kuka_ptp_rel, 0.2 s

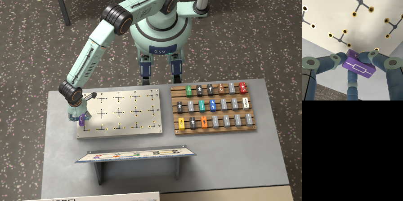R joints 42 50 71 7 54 -46, 443 -418 862, 0 1 -100, 100 1 0, 25, tips 0 -20 145, 18 10 145, -18 10 145. Torso joints 270. Base. Camera 1230 -128 2478, -46 2 -89, 7 100 -1

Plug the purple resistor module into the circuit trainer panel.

PTP_REL {A1 -0.02, A2 0.10, A3 -0.14, A4 -0.01, A5 0.04, A6 0.03}
GRIP(10.1)
